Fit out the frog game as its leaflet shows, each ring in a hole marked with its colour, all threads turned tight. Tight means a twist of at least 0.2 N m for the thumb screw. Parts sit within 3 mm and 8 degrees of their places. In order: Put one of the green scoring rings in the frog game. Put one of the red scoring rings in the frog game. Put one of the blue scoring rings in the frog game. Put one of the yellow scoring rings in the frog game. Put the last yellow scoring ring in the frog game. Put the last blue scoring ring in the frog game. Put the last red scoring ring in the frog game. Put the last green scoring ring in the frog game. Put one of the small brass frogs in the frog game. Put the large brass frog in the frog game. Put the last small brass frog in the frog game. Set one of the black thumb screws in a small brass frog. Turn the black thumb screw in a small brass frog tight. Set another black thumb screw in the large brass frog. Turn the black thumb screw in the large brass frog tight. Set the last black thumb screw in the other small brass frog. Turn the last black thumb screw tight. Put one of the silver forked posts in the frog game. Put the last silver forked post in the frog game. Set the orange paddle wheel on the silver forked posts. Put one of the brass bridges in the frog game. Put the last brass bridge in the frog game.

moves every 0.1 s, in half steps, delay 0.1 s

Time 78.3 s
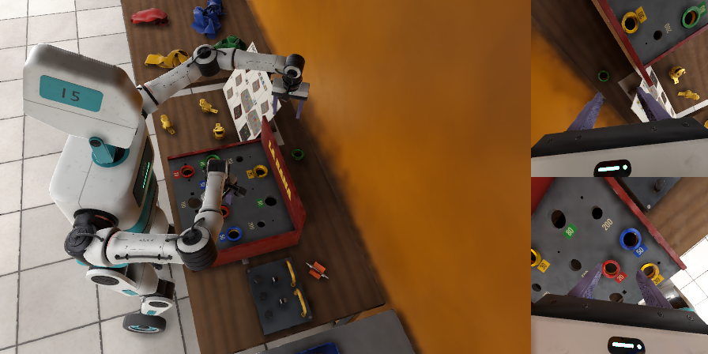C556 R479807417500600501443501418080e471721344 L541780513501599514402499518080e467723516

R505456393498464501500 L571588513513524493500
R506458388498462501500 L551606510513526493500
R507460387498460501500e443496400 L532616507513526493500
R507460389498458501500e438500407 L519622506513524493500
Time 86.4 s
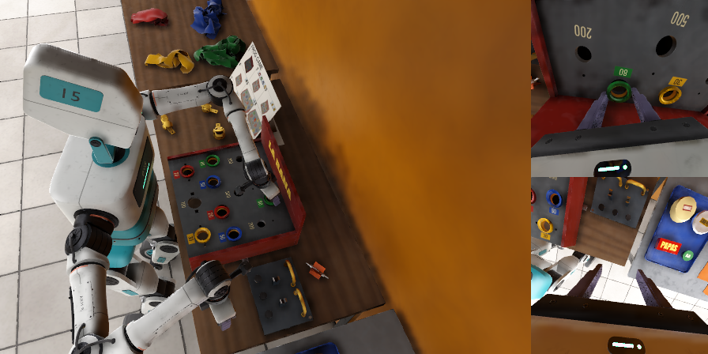C556 R484770321500600500546500411080e423727285 L526819442526595519440500580056e477732494

L500514500
L500510500
hold
hold
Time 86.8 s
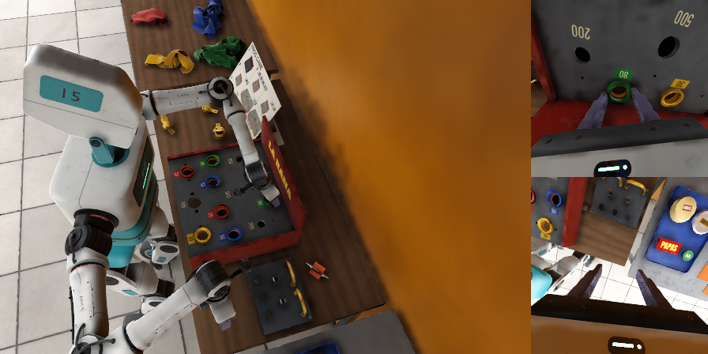C556 R484770321500600500546500411080e423727285 L526821442526595519440500580056e478734493

L499504498
L500510500500500500512
L500508500
hold
hold
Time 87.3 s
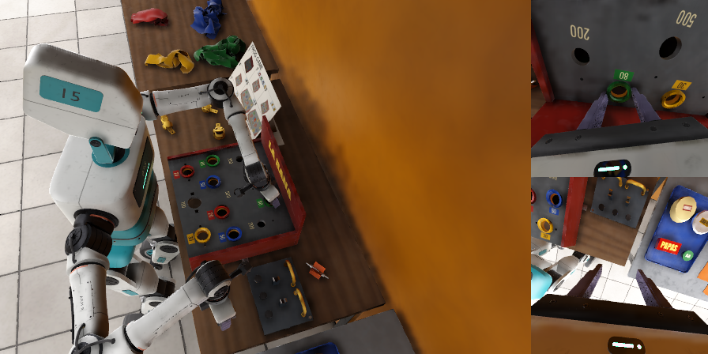C556 R484770321500600500546500411080e423727285 L526823442526595519440500580060e478735493

L500496500
L500476500500498500500
L498450504501496502500e494466505
L486420518500488503500
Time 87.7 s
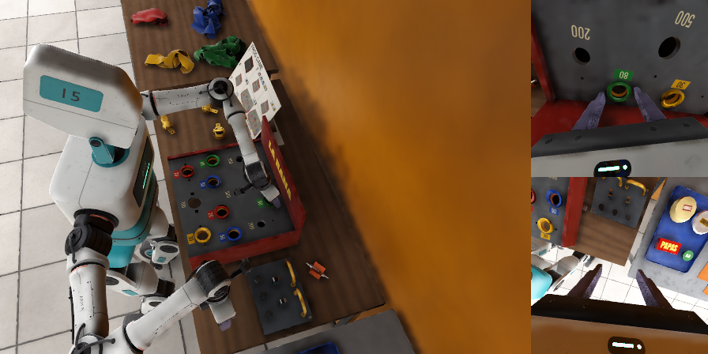C556 R484770321500600500546500411080e423727285 L526821442526595519439500580068e478734493

L470404537498480501500
L450414561498476501500
L434440582500474503500
L421468596498472504500
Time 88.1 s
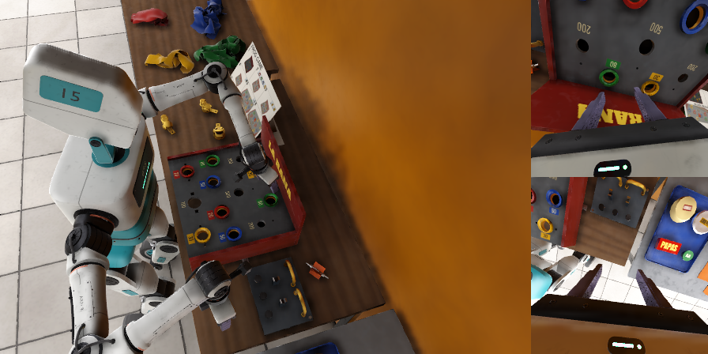C556 R484770321500600500546500411080e423727285 L520802450523595521430501571068e473723502

L418488601498468504500
L414500603498466504500
L414504603498466504500e429506590
L414506603498464504500e420510587
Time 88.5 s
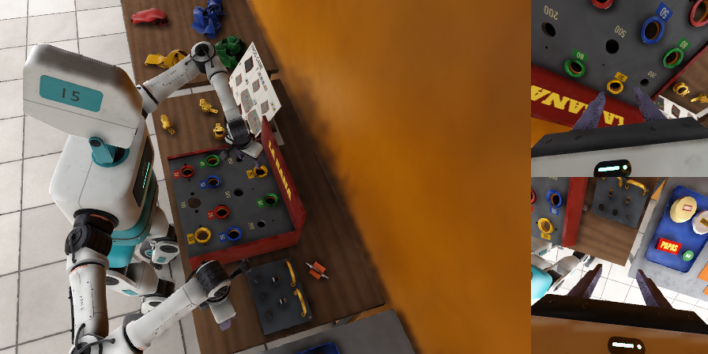C556 R484770321500600501546501411080e423727285 L502798471516596523415501553068e461721523

L414506603498464504500
L414506603498462504500
L414506603500462503500
L414506603500462503500
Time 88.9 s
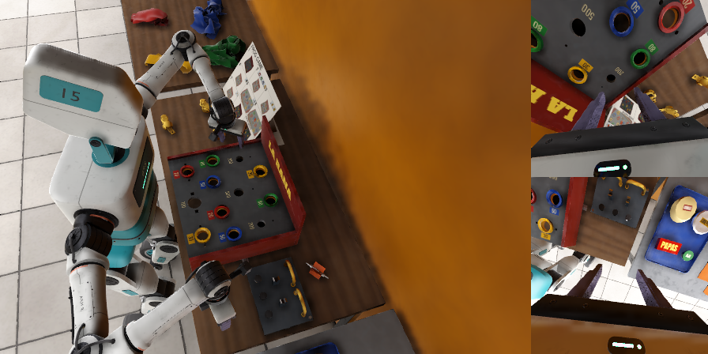C556 R484770321500600501546501411080e423727285 L484799494509597524404501529068e441726542

L412506600498462504500
L408506595498462504500
L403506592498462501500
L399506585498462501500
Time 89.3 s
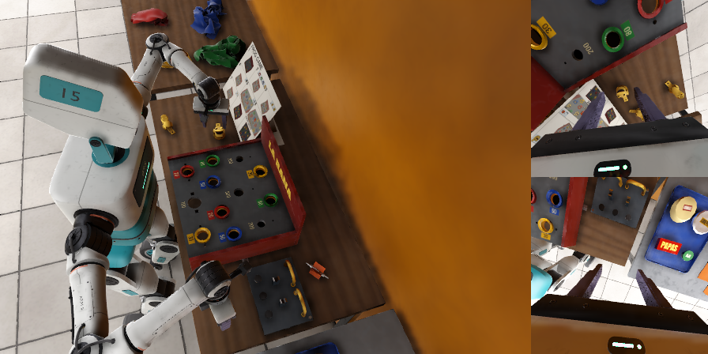C556 R484770321500600501546501411080e423727285 L465800516501597522400501501068e413741554

L393508577498462501500e360568480
L388508571500464503500e355536466
L383508567500466503500e348502449
L382514562498468501500e347474430
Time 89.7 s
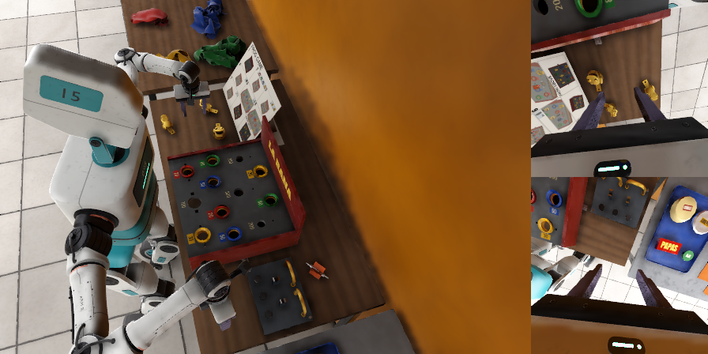C556 R484770321500600500546501411080e423727285 L442801533496598519404501474068e380756551

R500500500 L383524557498470501500e353448416
L393546550501472502500e377438411
L410568543501474502500
L439588529500476500500
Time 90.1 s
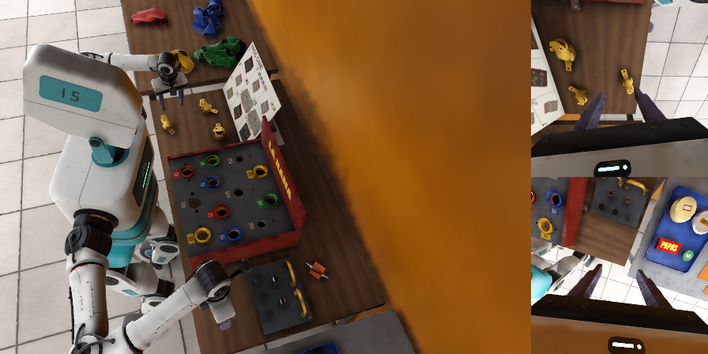C556 R484770321500600500546500411080e423727285 L418807545491598516412500452068e349747533

L467594516499482498500e487484482
L485574506500490500500e501466504
L496548501e513468515
L500524500e510484510
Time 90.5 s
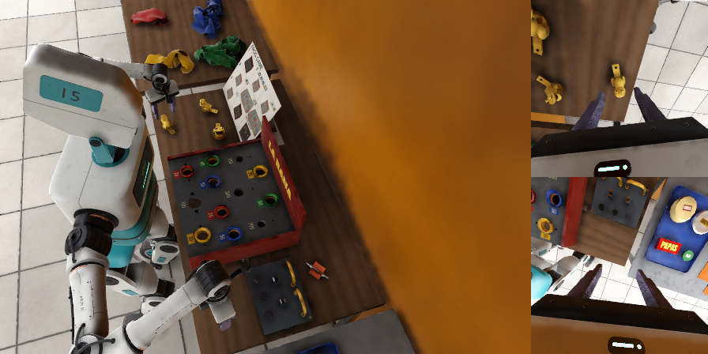C556 R484770321500600500546500411080e423727285 L408827549489598514420499441068e344741529

Le501496502
hold
hold
hold
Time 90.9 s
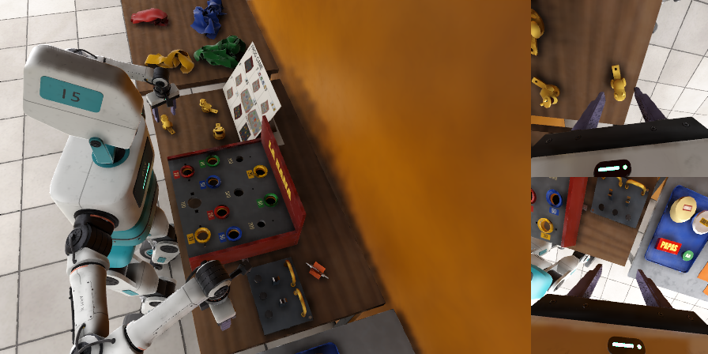C556 R484770321500600500546500411080e424728285 L408829549489598514420500441068e344740529

hold
L500500500500498500500
hold
hold
L503526500500498500500e513484515
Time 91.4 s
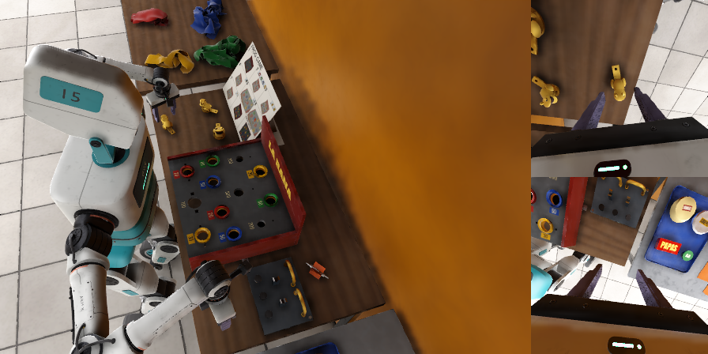C556 R484770321500600500546500411080e424728285 L408829549489598514420500440068e345740529

L504554502500496500500e531470532
L501560502e537472535
L500552500e533482528
L499542498e529486523
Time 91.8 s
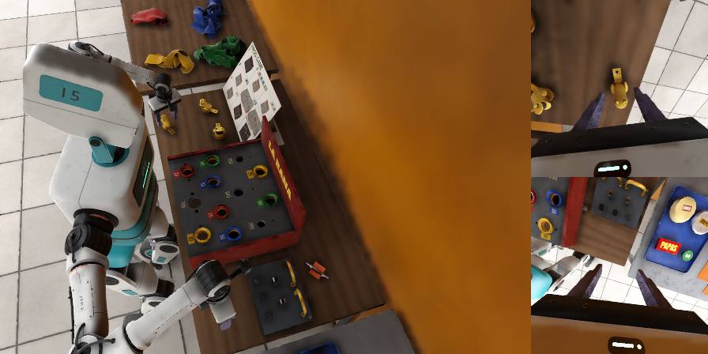C556 R485770322500600500546500411080e423727285 L409838550489598514421500438068e350736535

L500532500e523494518
L500518500
L500506500
hold
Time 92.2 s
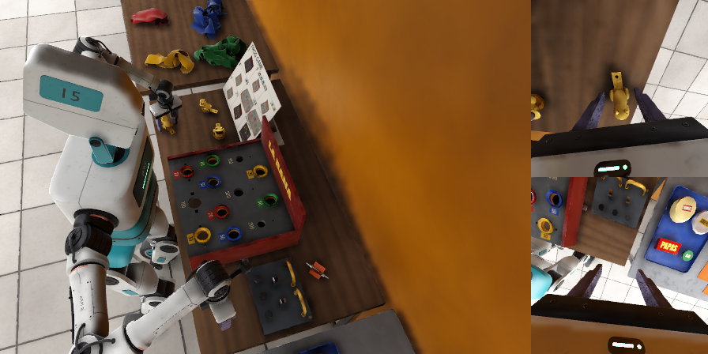C556 R484770322500600500546500411080e423727285 L409845550489598514421500439068e355735539

L500500500500500500460
L502500499500500500460
L500500500500500500460
hold
L500500500500500500460
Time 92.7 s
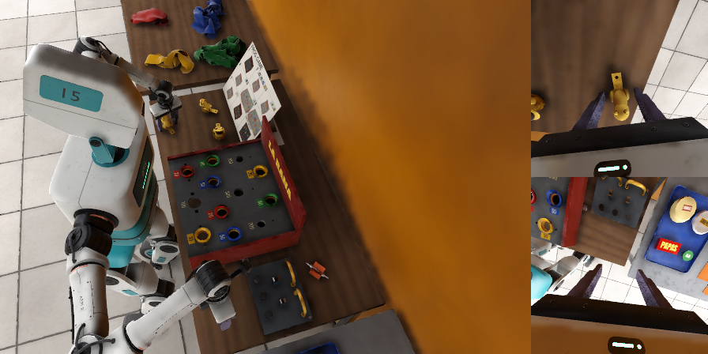C556 R484770321500600500546500411080e423727285 L409845550489598514421500439064e355735539

L500500500500500500460
L500500500500500500490
L500500500500500500490
L500500500500500500490
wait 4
L502476499500498500500
L503450498500496500500
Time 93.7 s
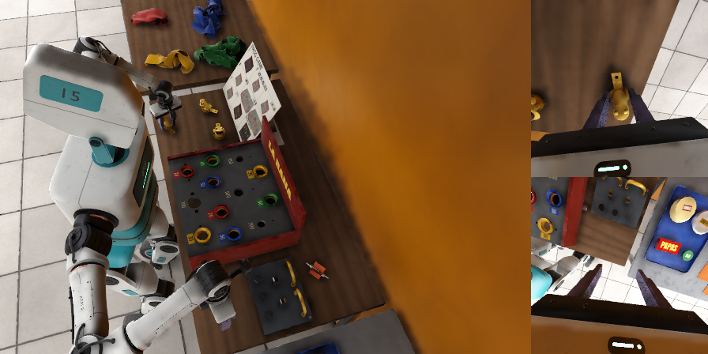C556 R484770321500600500546500411080e423727285 L409845550489598514421500439044e355735538

L513420488500492500500e480480480
L530402476500486500500e488486487
R500500500500498500500 L551406461500484500500e515496511
L572422446500482500500e545512539
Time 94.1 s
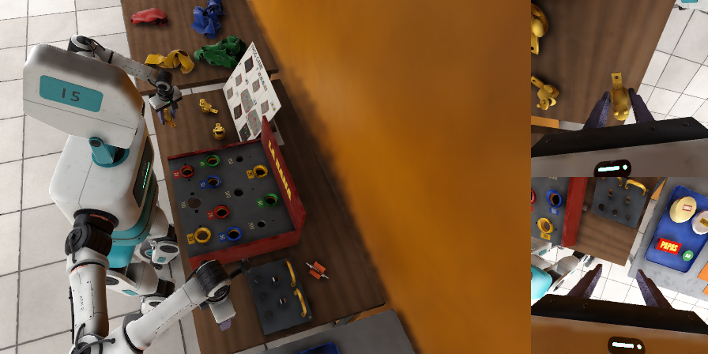C556 R484770321500600500546500411080e423727285 L412829547489599513425500433044e352731535

L587444435500480500500e580524560
L593462428500478500500e609530569
L596474424500478500500e631532566
L595480420500476500500e643534555
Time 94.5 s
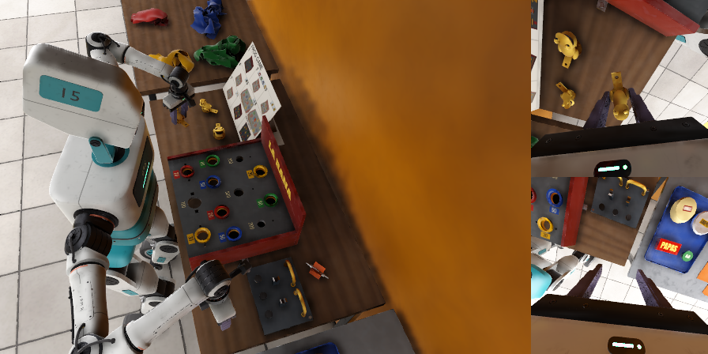C556 R484770322500600500547500412080e423727285 L430816533487598511436500423044e368735546

L593482416499474498500
L590482413499474498500
L585484409500474500500
L582486404500474500500
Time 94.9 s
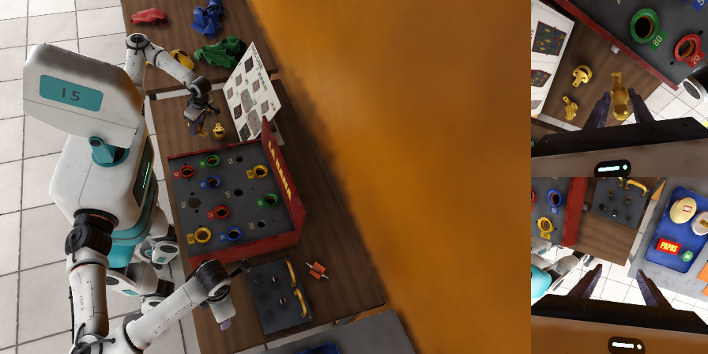C556 R484770322500600500547500412080e423727285 L450812515485598508452500412044e401742555

L576488401499474498500
L574488397499474498500
L571488397499474498500
L570488395499472498500e610508441
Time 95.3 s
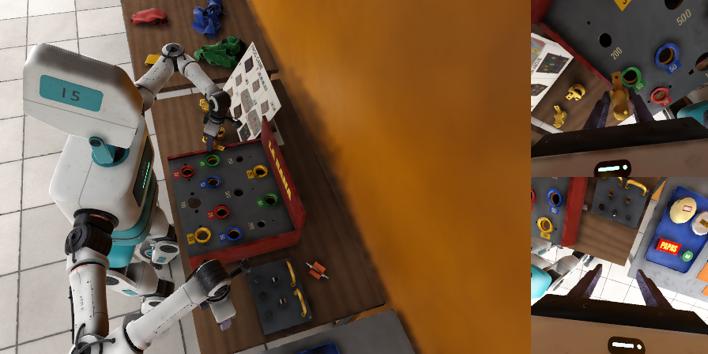C556 R484770322500600500547500412080e423727285 L467809493483598506471500404044e433747549

L570488395499472498500e603498431
L570490395499474498500
L569490394499476498500
L570488395500476497500
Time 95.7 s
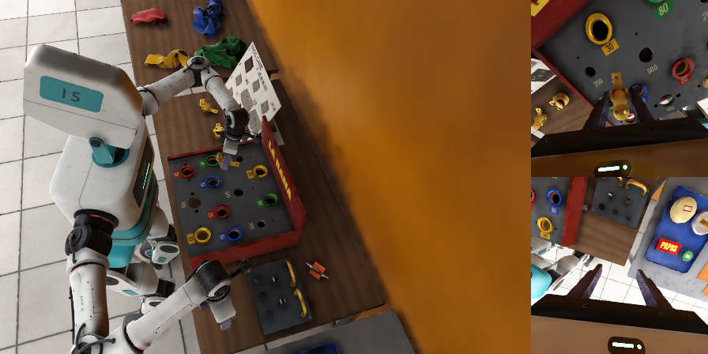C556 R484770321500600500547500412080e424728285 L482807470482598502491500400044e456748533

L570488395500476497500
L570490395499476498500
L571492397498478497500
L571494397498480497500
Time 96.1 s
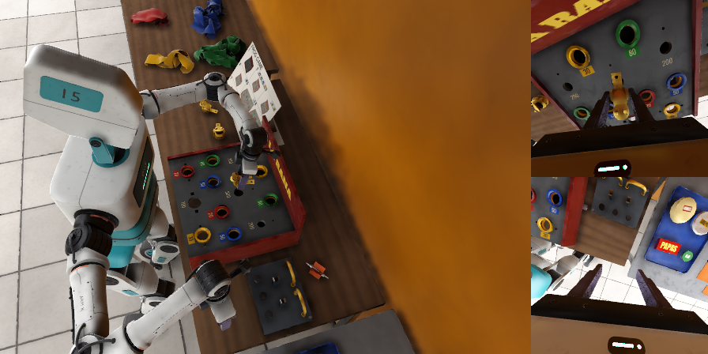C556 R484770322500600500547500412080e424727285 L497804446481598499509501400044e472747511

L570502398499480498500
L568516402500482497500
L554538424499486496500
L538554450499488496500
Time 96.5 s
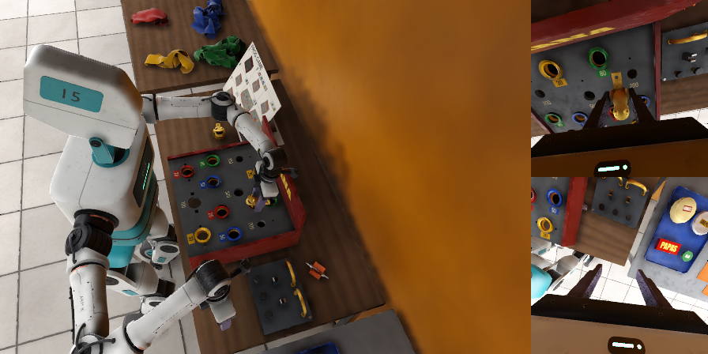C556 R484770321500600500547500412080e424727285 L513806421482598496525501403044e480747481

L522554479
L509542496
L504522502
hold
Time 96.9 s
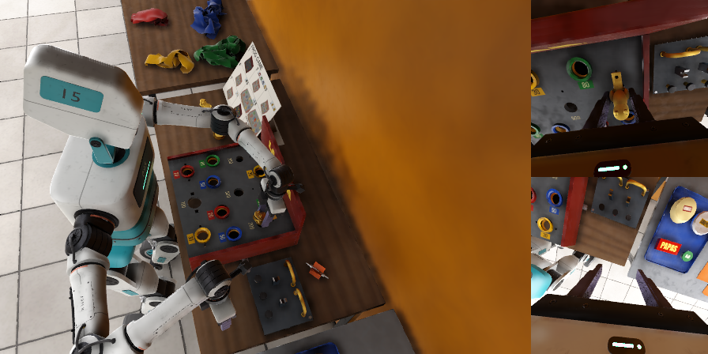C556 R484770322500600500547500412080e424727285 L517816416483598495529500404044e480751477

hold
hold
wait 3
L500506500498498501500
L503512500
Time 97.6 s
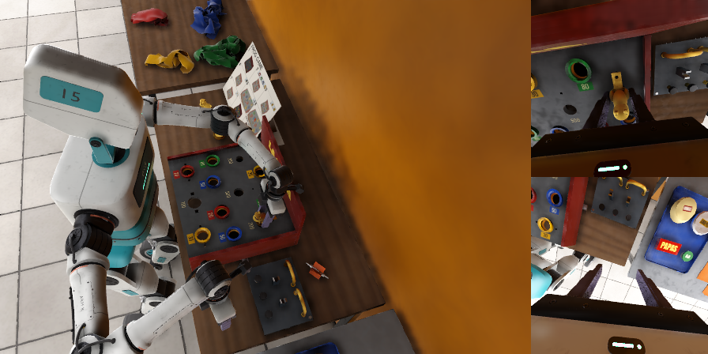C556 R484770321500600500547500412080e424727285 L517817416484599495529500404044e480751477

L503512500
L500510500
L500512500
L500514500
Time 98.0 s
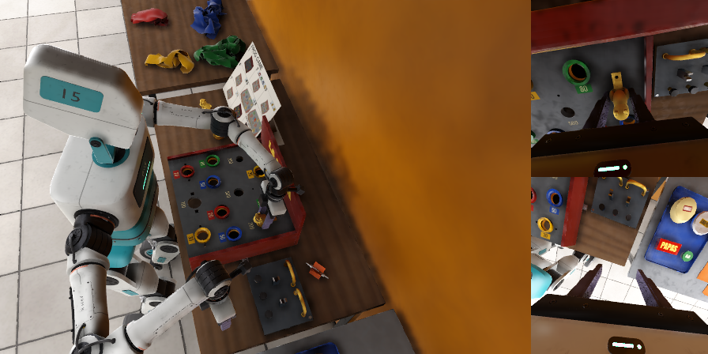C556 R484770321500600500547500412080e424727285 L517820416483598494530500405044e479752477

L500510500
hold
hold
hold
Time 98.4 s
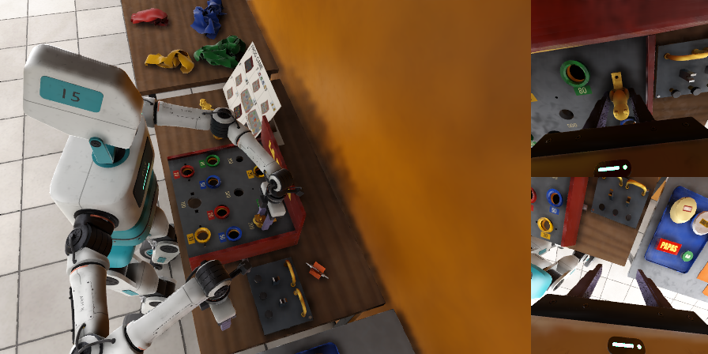C556 R484770322500600500547500412080e424728285 L517822417483598495530500405044e479754477

L502504499
L502510499500500500512
hold
hold
hold
